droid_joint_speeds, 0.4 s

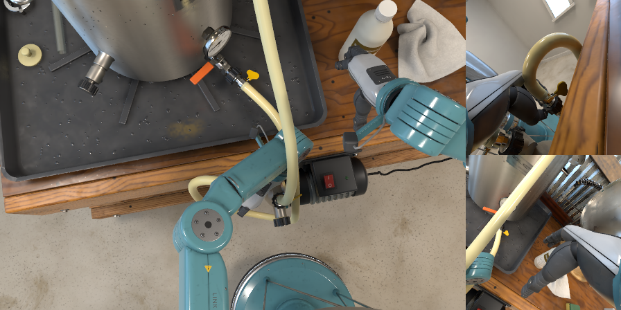R joints 94 15 -47 96 46 -115 54, 560 -86 1115, 0 0 -100, 100 0 0, 96, tips 15 -12 123, 21 106 124, 4 106 125. L joints 88 0 -111 60 102 -112 -159, 436 118 783, -9 18 -98, 73 -66 -19, 13, tips 4 -35 121, 25 -68 126, 6 -58 123. Torso joints 245. Camera 373 157 1783, 18 -3 -98, -19 -98 0

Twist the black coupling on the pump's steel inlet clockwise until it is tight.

[0.00, 0.00, 0.00, 0.00, 0.00, 0.00, 0.00, 0.00, 0.000, 0.000, 0.000, 0.000, 0.000, 0.000, 0.000, 0.000, 0.000, 0.01, 0.03, 0.01, 0.06, 0.00, 0.02, 0.04, 1.00, 0.001, -0.007, -0.002, -0.002, 0.008, -0.001, 0.001, 0.005, -0.001, 0.000]
